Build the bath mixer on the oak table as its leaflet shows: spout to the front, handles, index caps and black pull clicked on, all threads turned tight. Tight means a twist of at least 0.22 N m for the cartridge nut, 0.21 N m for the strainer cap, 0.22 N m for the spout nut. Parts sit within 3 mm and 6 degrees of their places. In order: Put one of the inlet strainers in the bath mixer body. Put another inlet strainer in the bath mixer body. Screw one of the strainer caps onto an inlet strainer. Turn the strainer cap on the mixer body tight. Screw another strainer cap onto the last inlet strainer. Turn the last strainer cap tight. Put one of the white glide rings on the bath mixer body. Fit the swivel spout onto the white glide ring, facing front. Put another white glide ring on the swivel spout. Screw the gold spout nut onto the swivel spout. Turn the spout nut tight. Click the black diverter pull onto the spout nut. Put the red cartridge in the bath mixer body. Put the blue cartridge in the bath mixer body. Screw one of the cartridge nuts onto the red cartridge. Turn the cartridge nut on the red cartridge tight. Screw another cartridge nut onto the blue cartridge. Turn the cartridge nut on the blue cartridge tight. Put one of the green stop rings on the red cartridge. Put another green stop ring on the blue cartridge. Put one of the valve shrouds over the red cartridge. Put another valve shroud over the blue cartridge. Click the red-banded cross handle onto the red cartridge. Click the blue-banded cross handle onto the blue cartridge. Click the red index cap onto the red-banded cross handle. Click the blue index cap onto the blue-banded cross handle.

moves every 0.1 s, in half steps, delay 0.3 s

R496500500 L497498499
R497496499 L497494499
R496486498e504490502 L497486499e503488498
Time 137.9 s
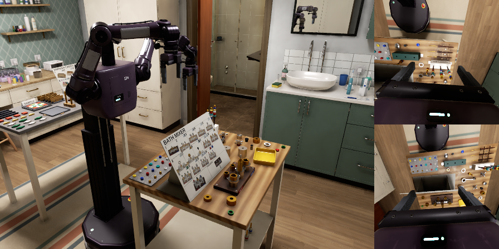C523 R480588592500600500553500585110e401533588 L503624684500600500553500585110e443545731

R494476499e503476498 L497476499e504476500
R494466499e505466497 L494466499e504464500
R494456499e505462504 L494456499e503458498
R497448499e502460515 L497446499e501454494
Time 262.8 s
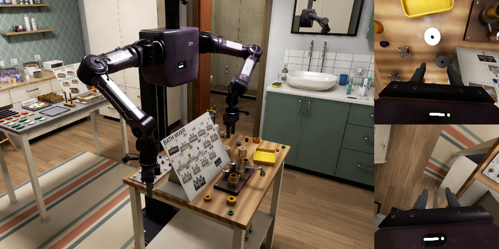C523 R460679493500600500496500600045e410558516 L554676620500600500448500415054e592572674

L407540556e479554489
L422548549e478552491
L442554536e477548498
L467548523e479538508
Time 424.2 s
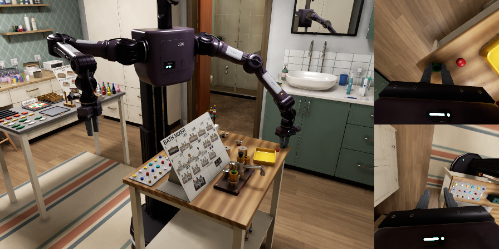C523 R398629530500600500526500597036e354545586 L642703634500600500406500465022e589581654

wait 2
L494486499
L489472493
L475462478
L458458463
L441456447
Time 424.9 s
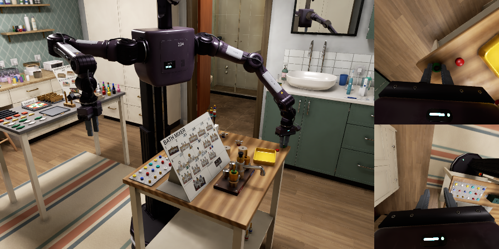C523 R398629530500600500526500597036e354545586 L641700633500600500406500465022e591577656

L428456434
L424458427
L422460429e506478487
L422462429
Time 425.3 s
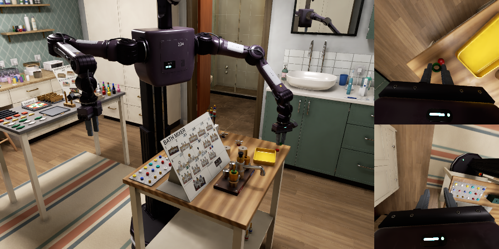C523 R398629530500600500526500597036e354545586 L631692624500600500406500465022e593570661

L422462429
L422462429
L425462429
L425462429
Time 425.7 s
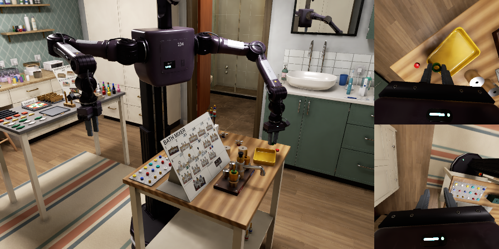C523 R398629530500600500526500597036e354545586 L612682605500600500406500465022e594564659

L422462429
L422462429e494492442
L423462430e491494433
L427466433e487498435
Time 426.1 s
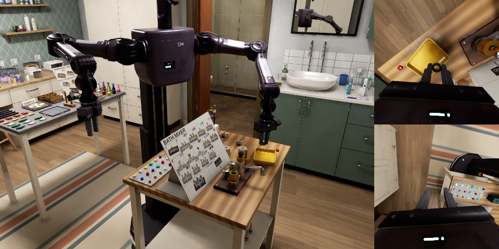C523 R398629530500600500526500597036e354545586 L595674589500600500406500465022e594563651

L431472435e484502432
L441484447e482502438
L456496459
L475508478
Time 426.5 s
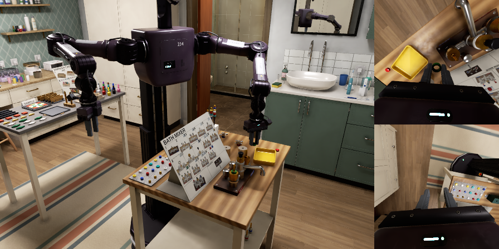C523 R398629529500600500526500597036e354544586 L580667575500600500406500465022e592562640

L489514493
L498512501
hold
hold
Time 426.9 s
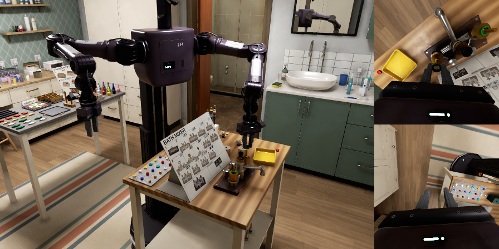C523 R398629529500600500526500597036e354545586 L572667567500600500406500465022e589563630

hold
hold
hold
hold
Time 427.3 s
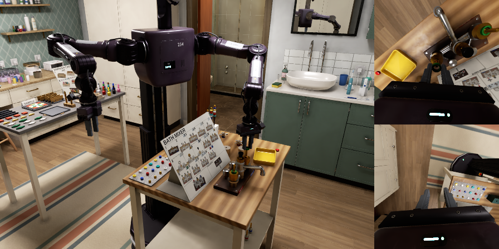C523 R398629529500600500526500597036e354545586 L572669567500600500406500465022e588564630

L503498505
hold
hold
hold
hold
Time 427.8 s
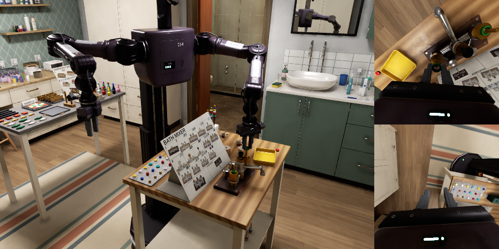C523 R398629529500600500526500597036e354545586 L572668567500600500406500465022e589564630

L499500506
L500504507
L500508507
L500510504
L499510503
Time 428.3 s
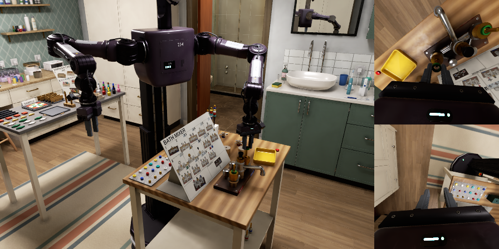C523 R398629529500600500526500597036e354545586 L572669567500600500406500465022e589564630

L499510503
L499510503
L501510502
L501510502
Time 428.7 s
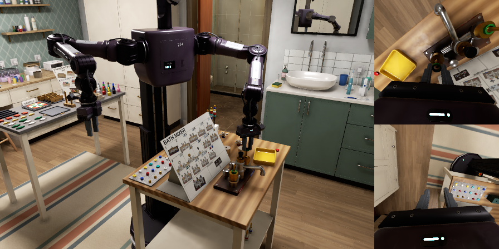C523 R398629529500600500526500597036e354545586 L572671567500600500406500465022e588565630

L500510504
L500508504
L499508503
L499510503
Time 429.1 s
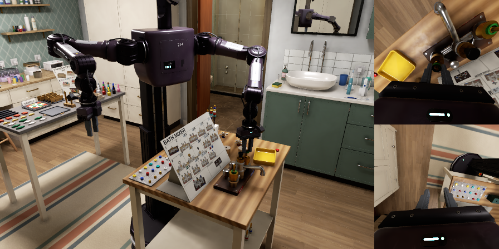C523 R398629529500600500526500597036e354545586 L572674567500600500406500465022e588566629

L502510503
L501510502
L499510503
L499510503
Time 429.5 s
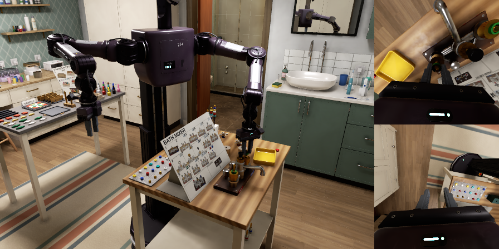C523 R398629529500600500526500597036e354545586 L572676567500600500406500465022e587568629

L501510502
L502508503
L500508504
L500512504
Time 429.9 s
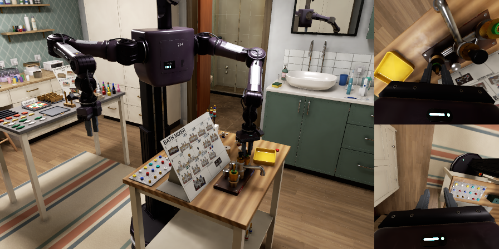C523 R398629529500600500526500597036e354545586 L572679567500600500406500465022e587569628

L502512503
hold
hold
L502500503500500500513
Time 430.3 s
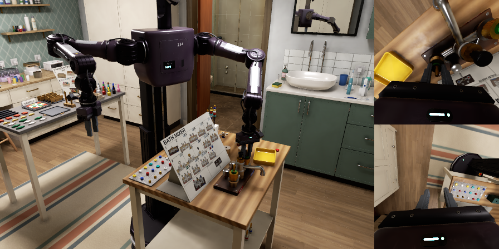C523 R398629529500600500526500597036e353545586 L572681567500600500406500465022e586570628

hold
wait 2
L499496503
L498484501
L498474504499502498500
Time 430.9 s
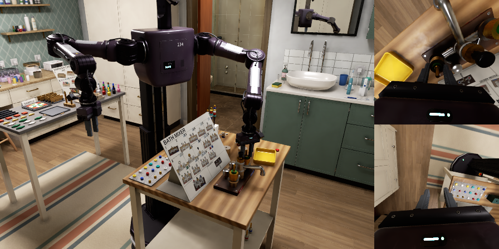C523 R398629529500600500526500597036e353545586 L572681567500600500406500465035e586570628

L492470521500512500500
L484468543500522500509
L475472565500538500500
L467478587500552500523
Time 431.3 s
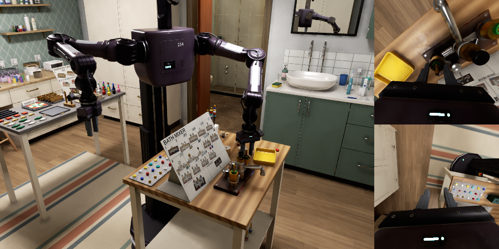C523 R398629529500600500526500597036e354545586 L571677568500600500406500467035e588568630

L463482599500562500500
L461488603500566500516e515478561
L458498602501560502500e509486556
L460512598501550502500e506496555
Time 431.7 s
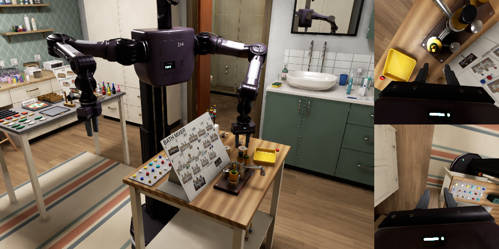C523 R398629530500600500526500597036e354545586 L565672584500600500400500499055e593562643

L468534584500528500500e502514544
L475554565500508500500e498536539
L484564543e495544522
R501498502 L492562524e492536495
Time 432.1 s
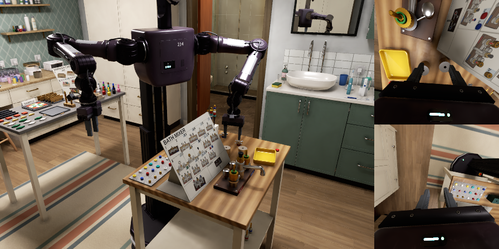C523 R398629530500600500526500597036e354545586 L556673605500600500408500540064e594562655

L497548511
L499530503
L499514503
hold
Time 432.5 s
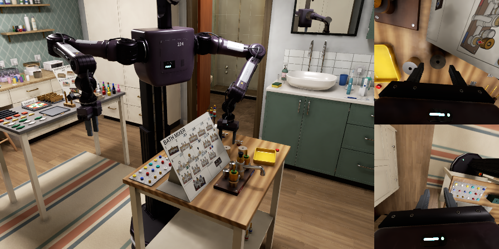C523 R398629530500600500526500597036e354545585 L553686613500600500409500542064e593570656

hold
hold
hold
hold
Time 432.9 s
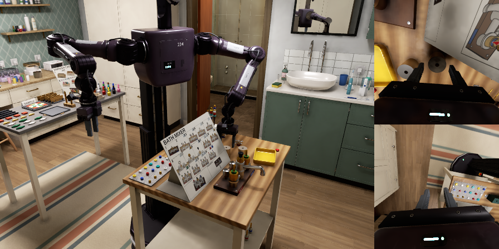C523 R398629529500600500526500597036e354545586 L553689614500600500409500541064e593571656

hold
L500514500
L498528501
L498530501
L498526501
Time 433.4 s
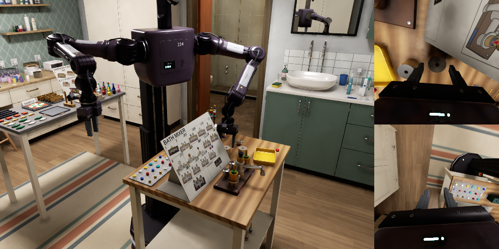C523 R398629529500600500526500597036e354545585 L553689613500600500409500541064e593571656

L498516501
hold
hold
L499498503500500500480
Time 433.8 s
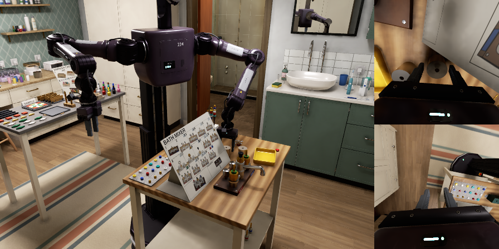C523 R398629529500600500526500597036e354545586 L553696613500600500409500541064e591574653

hold
hold
hold
hold
L501500502
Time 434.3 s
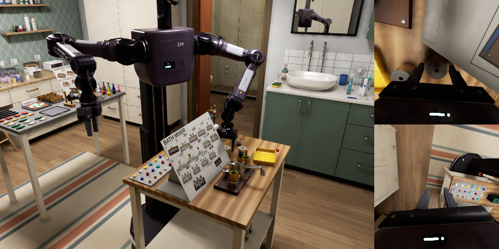C523 R398629529500600500526500597036e354545586 L553696613500600500409500541054e591574653

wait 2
L501484502
L501464502
L499440503500498500500
L498416501500496500500
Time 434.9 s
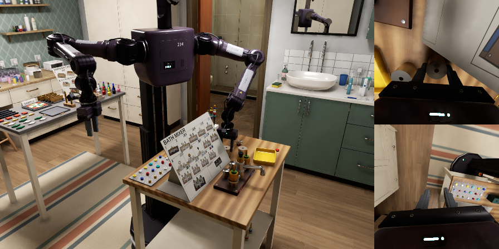C523 R398629529500600500526500597036e354545586 L553695613500600500409500541050e592574654

L499398498500494500500
L501388490500494500500
L500392469500492500500e504454491
L498406444503492501500
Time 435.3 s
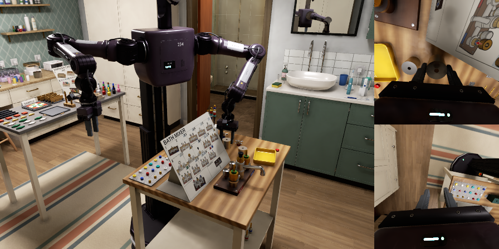C523 R398629529500600500526500597036e354545586 L553677612500600499408500539050e594566660

L499432416503492501500
L499456392500492500500
L498476383500492500500
L497488382500492500500
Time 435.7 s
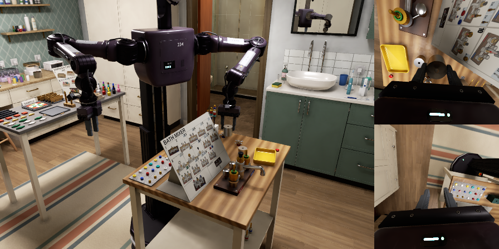C523 R398629530500600500526500597036e354545585 L553657600500600500406500533050e594557653

L496494384499492498500
L496494384497492499500e462496406
L498492383497492499500
L499494382498492501500e445490405
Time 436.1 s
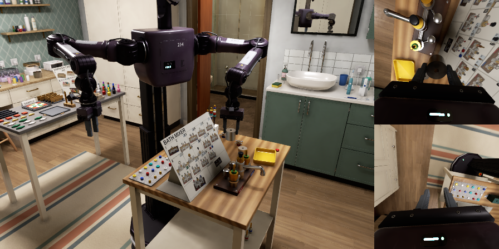C523 R398629529500600500526500597036e354545586 L552653573500600501404500527050e589557630

L497504386498494501500e436492406
L500512391497494499500e429502413
L502528416e434520433
L501546445499498498500
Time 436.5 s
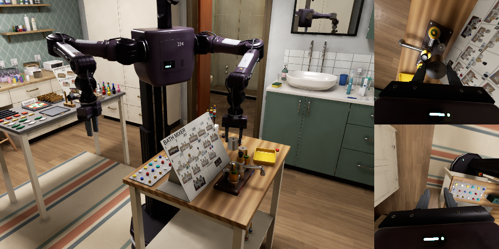C523 R398629529500600500526500597036e354544586 L552653550499600501402499522050e581556615

L502562477499498498500
L503568498
L504556507
L503534505
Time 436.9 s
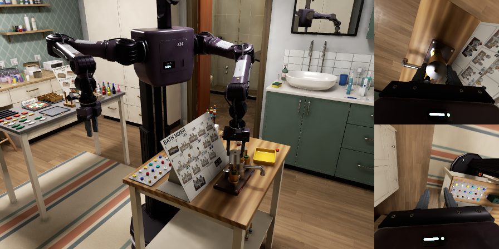C523 R398629529500600500526500597036e353544586 L551663532500600501402500519050e565561598

L500514504
hold
hold
hold
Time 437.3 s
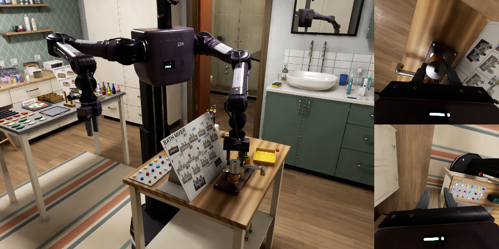C523 R398629529500600500526500597036e353544586 L552672533500600500402500519050e562567597

L502498503
hold
hold
hold
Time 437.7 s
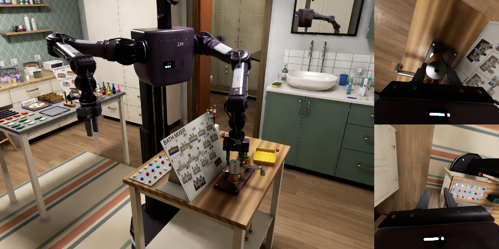C523 R398629529500600500526500597036e354544586 L552672533500600500402500519050e562567597

L498500504
hold
L499502503
L499506503
L499508503
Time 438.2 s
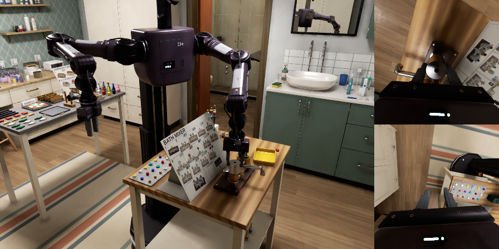C523 R398629529500600500526500597036e353544586 L551672533500600500402500519050e562567597

L499508503
L499508503
L500508504
L500508504
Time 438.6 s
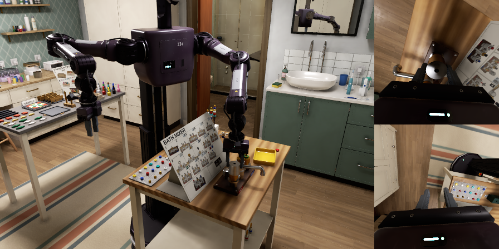C523 R398629529500600500526500597036e353544586 L551674533500600500402500519050e561568597

L500508504
L499508503
L499508503
L500508504
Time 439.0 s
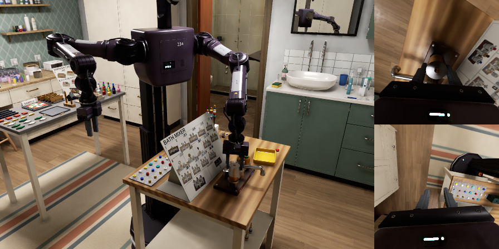C523 R398629529500600500526500597036e354544586 L551676533500600500402500519050e560570597

L502508503
L502508503
L500508504
L499508503
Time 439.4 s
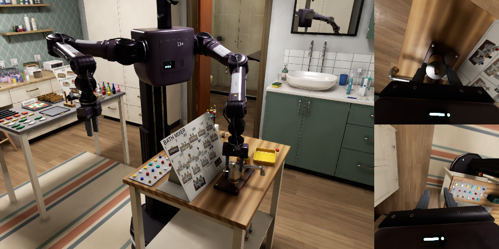C523 R398629529500600500526500597036e354544586 L551679533500600500402500519050e559571596

L499506503
L499506503
L500508504
L500506504
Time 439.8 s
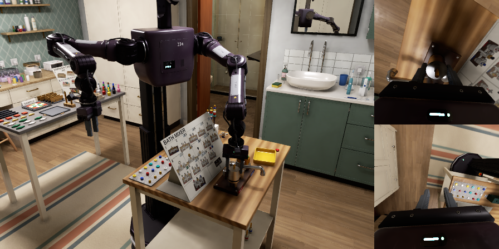C523 R398629529500600500526500597036e354544586 L551681533500600500402500519050e558572596

hold
hold
L500498504
hold
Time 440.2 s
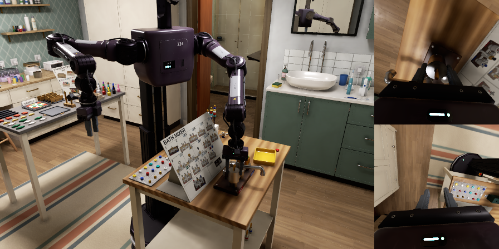C523 R398629529500600500526500597036e353544586 L551682533500600500402500519050e557573596

hold
hold
L499498503500500500512
hold
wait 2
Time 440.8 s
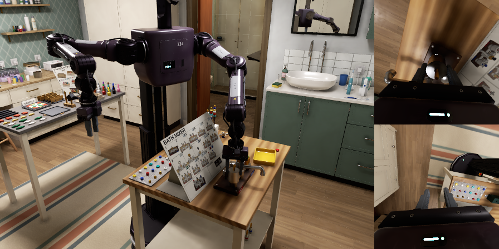C523 R398629529500600500526500597036e353544586 L551682533500600500402500519050e557573596

hold
hold
L502494503
L502480503
